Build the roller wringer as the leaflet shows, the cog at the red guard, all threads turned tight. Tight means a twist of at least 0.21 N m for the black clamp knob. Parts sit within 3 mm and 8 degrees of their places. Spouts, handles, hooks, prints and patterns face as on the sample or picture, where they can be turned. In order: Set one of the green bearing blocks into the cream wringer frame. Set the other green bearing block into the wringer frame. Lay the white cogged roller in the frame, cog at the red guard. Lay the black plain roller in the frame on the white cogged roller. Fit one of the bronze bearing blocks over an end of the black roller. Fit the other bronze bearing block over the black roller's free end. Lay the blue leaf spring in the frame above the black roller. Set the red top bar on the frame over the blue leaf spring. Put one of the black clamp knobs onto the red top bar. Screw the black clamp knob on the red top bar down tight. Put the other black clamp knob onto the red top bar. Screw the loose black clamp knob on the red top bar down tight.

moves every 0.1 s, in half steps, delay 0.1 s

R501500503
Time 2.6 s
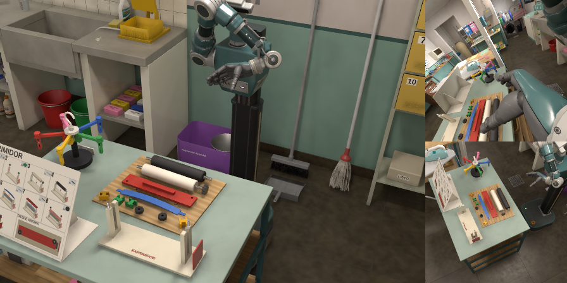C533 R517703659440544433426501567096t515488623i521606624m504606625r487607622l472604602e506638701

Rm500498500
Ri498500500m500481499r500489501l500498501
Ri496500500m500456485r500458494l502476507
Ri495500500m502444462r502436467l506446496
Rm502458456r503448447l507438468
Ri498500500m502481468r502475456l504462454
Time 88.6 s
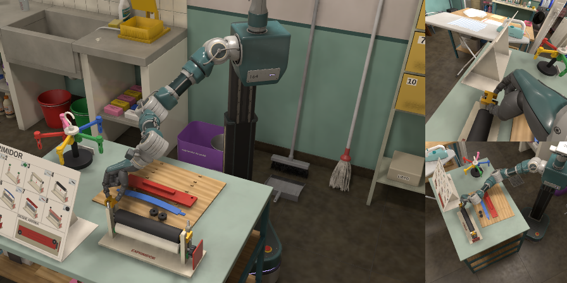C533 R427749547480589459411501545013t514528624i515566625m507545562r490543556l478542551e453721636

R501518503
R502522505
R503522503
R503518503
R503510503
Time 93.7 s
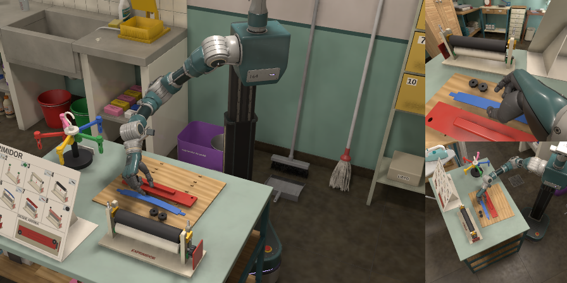C533 R449773587551582473453500412022t514521624i515573626m507543574r490540566l478539560e455734702

R507534498
R504536499
R502532501
R502528501
R504516501
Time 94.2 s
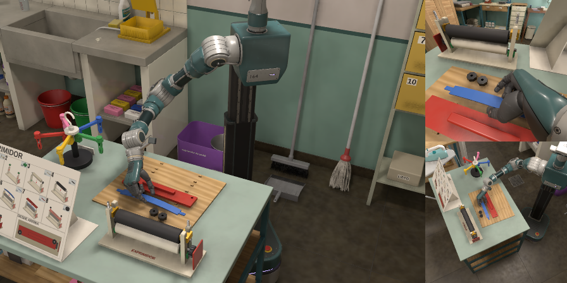C533 R450782587550583474453501412022t514521624i515573626m507543574r490540566l478539560e456736701

R504504501
hold
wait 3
R501500498
hold
hold
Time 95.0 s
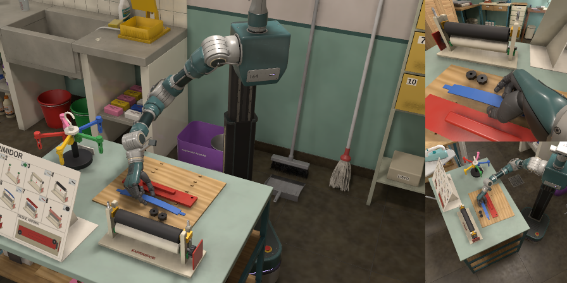C533 R450784587550583474453501412022t514521624i515573626m507543574r490540566l478539560e457737700

hold
R504496501
hold
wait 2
Rt500505500i500494500
hold
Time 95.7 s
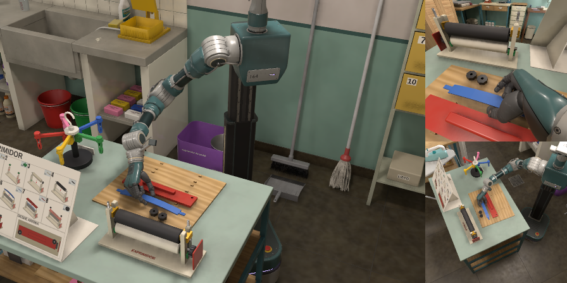C533 R450784587550583474453501412022t514521624i515573626m507543574r490540566l478539560e457737700

Ri500494500
Rt500504500i500494500
Rt500499500i500494500
Rt501500500i500498500
Rt501507499i501493498m500500499l501500499
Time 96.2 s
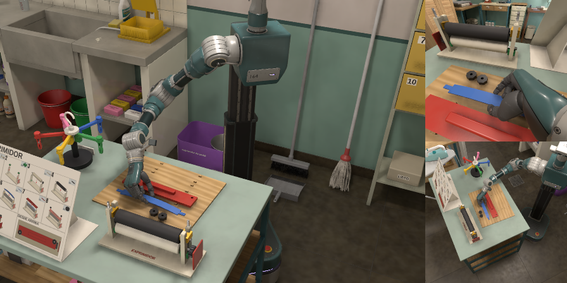C533 R450784587550583474453501412015t515525625i515566626m507543574r490540566l478539560e457737700

Rt501515496i502488496m500500497r500500497l501500497
Rt502519494i503484494
Rt501518495m500500497r500500497
Rt500515496i502485495m500500497r500500497l501500497
Rt499506499i500494499m500500497
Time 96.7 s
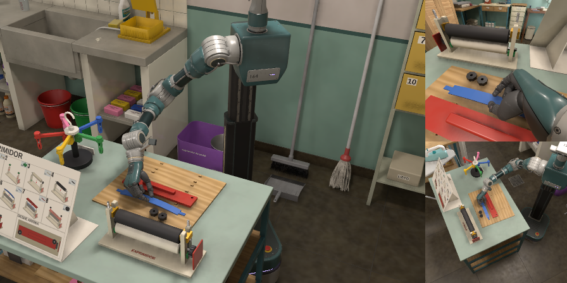C533 R450783587550583474453500412005t517532623i516560624m507543571r490540563l479539557e457737700

Ri501493498m500500497r500500497
Rt500508498i501492498m500500497r500500497l500500498
Rt500509497i501491497m500500497r500501498l500501498
R503498503t500510497i502490497
R503484503t500511496i502489496m500501498r499501499l500501499
R504470495t500510497i502490496m500501498r499501498l500501499
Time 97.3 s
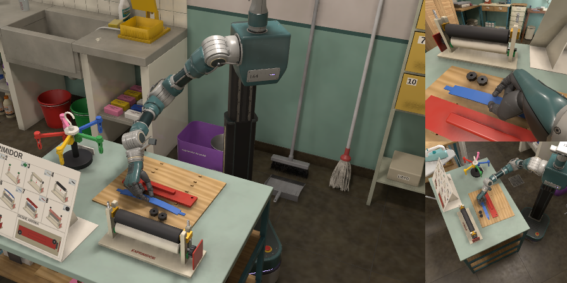C533 R450783587550583474453501412004t516532623i516559624m507543566r491540559l479540553e457737701

R506456481497498501500t500508498i500492497
R510448465495498502500t502510497i501491496m500501498l500501499
R513438450492498504500t502512496i501489496r500501499l500501499
R516432436490498503500
R515430431492498504500r500502499
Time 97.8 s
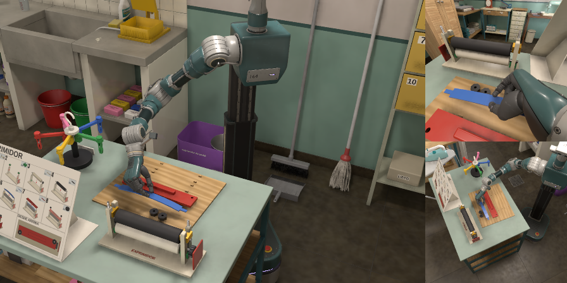C533 R451771580549583472454497411005t515532623i516559624m507545563r490541557l478541552e454735696

R514430429493498502500i502488496
R512430428495498502500
R510432427497498501500
R509434425
R507436424
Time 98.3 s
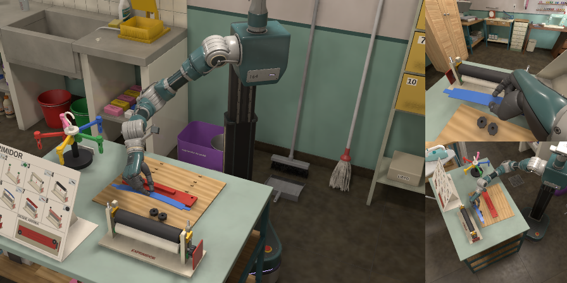C533 R454753559548582469456492410005t515532623i516559624m507545563r490543556l478542551e447731678

R506438422501498498500
R503444423503498497500
R501450424503498497500
R499466434503498497500
R500486451
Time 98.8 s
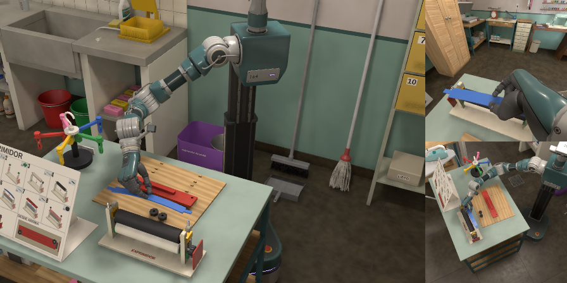C533 R455739537550582472458495410005t515532623i516559624m507545563r490543556l478542551e444721654

R501504473
R501516490500500500500
R503516499
R503508503
hold
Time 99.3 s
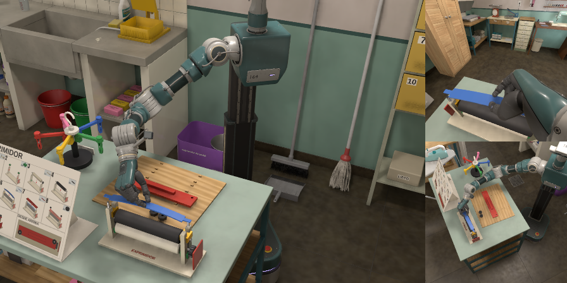C533 R455740530551582474458497409005t515532623i516559624m507545563r490543556l478542551e446720646

hold
hold
hold
hold
hold
R502496505
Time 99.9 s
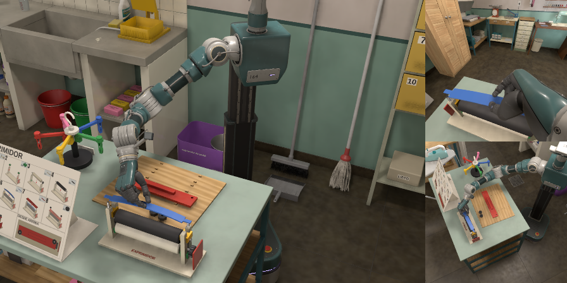C533 R455741530551582473458497409005t515532623i516559624m507545563r490543556l478542551e447720646

hold
hold
hold
R501500503503504497500
R499506504506506494500
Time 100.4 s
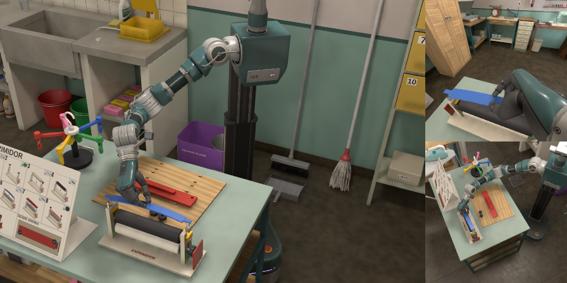C533 R455741530551582473458497409005t515532623i516559624m507545563r490543556l478542551e446720646

R499514504507506492500
R501518503506506494500
R501520503505504498500
R501520503
R503512503
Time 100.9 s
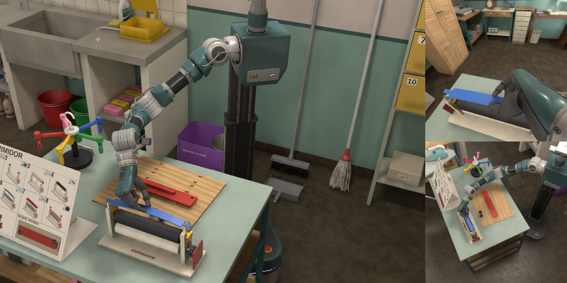C533 R454746530554581476453505412005t515532623i516559624m507545563r490543556l478542551e448721645

hold
hold
hold
R501500504501500498500
R501506503501500496500
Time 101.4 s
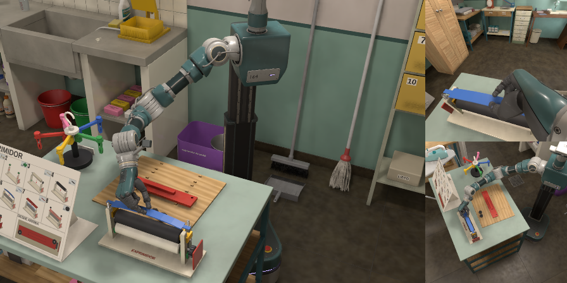C533 R455747530554581476453505412005t515532623i516559624m507545563r490543556l478542551e448722645

R501510503501502496500
R501510503
R501510504
R501512504
R503512503
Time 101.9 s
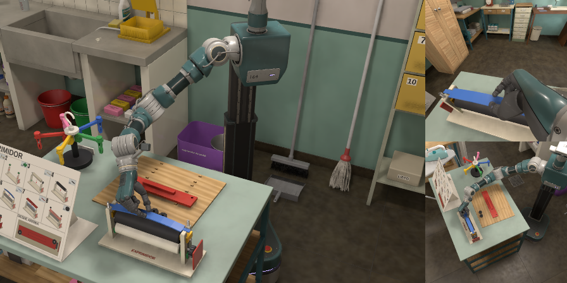C533 R454751530555580476453506412005t515532623i516559624m507545563r490543556l478542551e449723645

R503512503
hold
hold
hold
R501498503t502510497i502490496m500500501r500500501
Rt501502499i500499499m500498503r500499502l501499503
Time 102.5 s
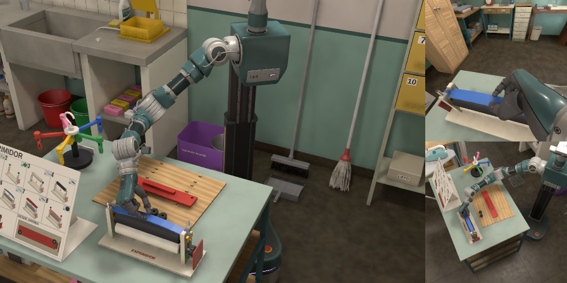C533 R455753530555580476453506412005t515532623i516559624m507545563r490543556l478542551e450724645

Rt500493501i499510501m499498506r500499505l501497505
Rt500489501i499513501m499499510r500498505l500498504
Rt500489501i499513501
Ri499506500r500500502l500500502
Rt500498500m500500502r500500502
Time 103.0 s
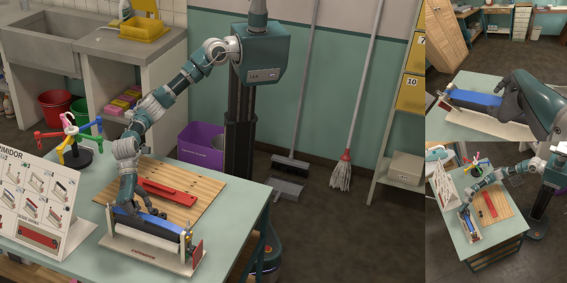C533 R454753530555580476453506412021t515522624i515572625m506543573r490541562l478539556e450724645

Rm500500501r500500502
R503490503r500500502l501500502
R503478503r500500502
R501470504
R501470504l500500501
R503478503r500499501
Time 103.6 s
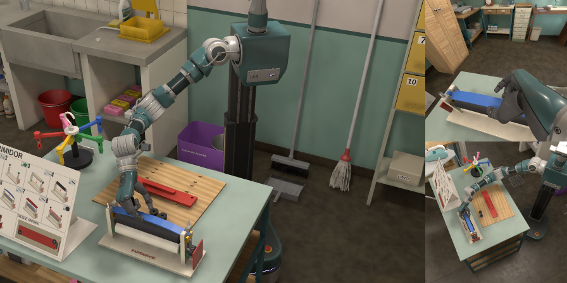C533 R454750530555580476453506412022t515521624i515573625m506543574r490541565l479539559e449723645

hold
hold
hold
Rt500499501i500502501m500500501
Rt500492502i501510502m500501510
Rt500481502i502520502m499514535
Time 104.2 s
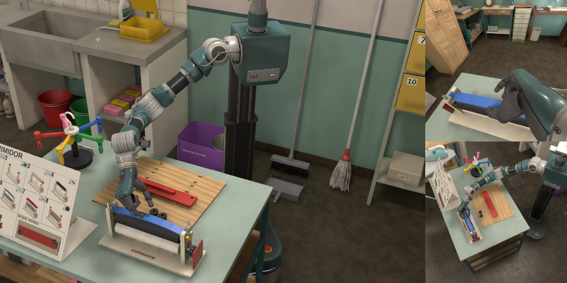C533 R455747530555580476453506412024t515520625i515574626m506543575r490540566l479539559e448722645

Rt500472499i505526499m498537547
Rt501475497i507521497m499554538
Ri507513497m501545517
Rm502530503
Rm502514500
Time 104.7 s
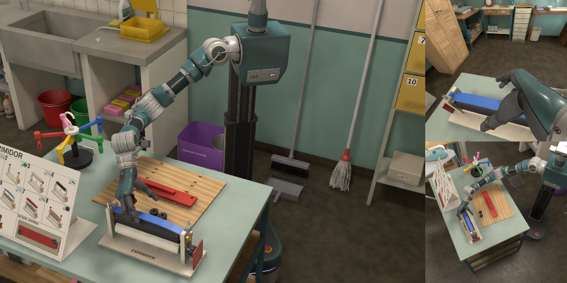C533 R455747530555580476453506412096t515489623i523604625m505596626r490540566l479539559e448722645

Rm501507500
hold
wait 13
R502488507501500503500t500509501i500493501m500496500
R502478513502498505500t500514501i500487501m500490500
R500478525502498507500t499515501i500486501m500489500e482482517
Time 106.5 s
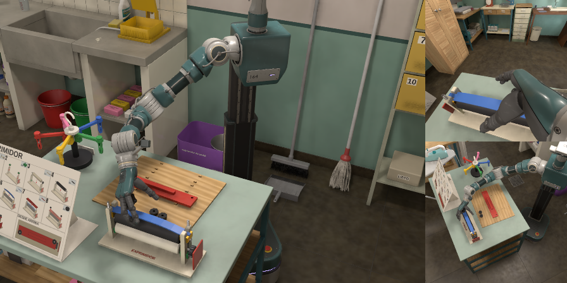C533 R455747530555580476453506412096t516490624i524604625m506605625r490540566l479539559e448722645

R500484538501498509500t499513500i500488500m500489500
R500492557500500513500t500513500i500489500m500488500
R501500572501498515500t500514500i500489500m500488500
R502510581501498515500t500514500i500489500m500488500
R502514579501498515500t500511500i500488500m500488500
